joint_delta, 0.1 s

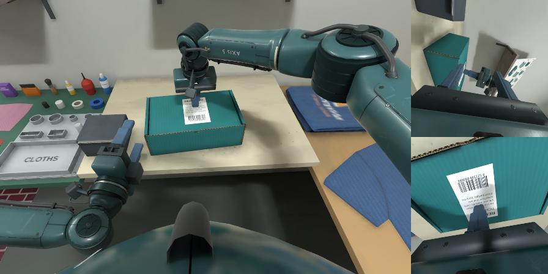R joints 93 2 -104 54 -88 72 -133, 608 1 105, 21 3 -98, -10 100 1, 0. L joints 59 53 -110 136 133 85 -165, 428 147 151, 99 -14 0, 0 1 100, 70. Torso joints 431. Base. Head -3 48. Camera 108 -4 497, 67 -4 -74, -5 -100 0

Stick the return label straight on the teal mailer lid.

R500508498522499500513504 L500500500500501500500500 B500500500
